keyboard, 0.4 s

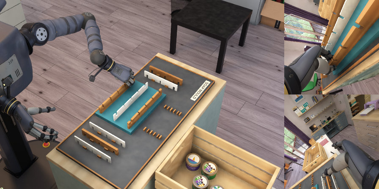R -329 948 828, 88 41 23, 23 6 -97, 96, tips 15 -12 123, 21 106 124, 4 106 125, -13 107 122, -28 104 102. L -83 1215 1313, 34 86 37, -79 6 60, 8, tips 15 -32 125, 24 -56 125, 6 -54 126, -10 -40 66, -21 -39 60. Camera 1273, -1 70 71, 100 1 0

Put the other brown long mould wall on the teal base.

L> x8 thumb 2 -18 -6 index -2 11 -3 middle -1 8 -4 ring 0 0 -3 little 1 0 -4
